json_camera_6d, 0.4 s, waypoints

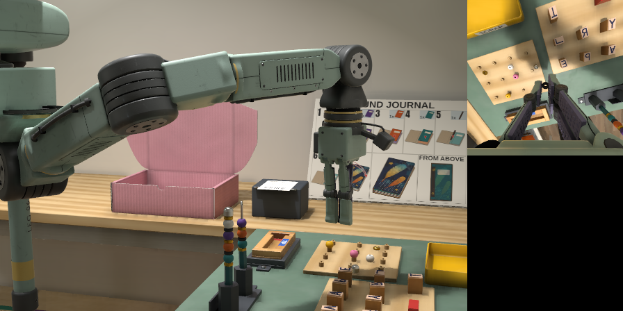R 183 96 1094, 1 99 14, -55 12 -83, 11. Camera 369, 0 -99 -14
{"arm": {"position": [0.183, 0.096, 1.094], "rotation": [0.836, 0.069, -0.545, -0.549, 0.121, -0.827], "gripper": 0.011}}

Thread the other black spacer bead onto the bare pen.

{"arm": {"position": [0.147, 0.065, 1.072], "rotation": [0.962, 0.040, -0.272, -0.275, 0.134, -0.952], "gripper": 0.008}}
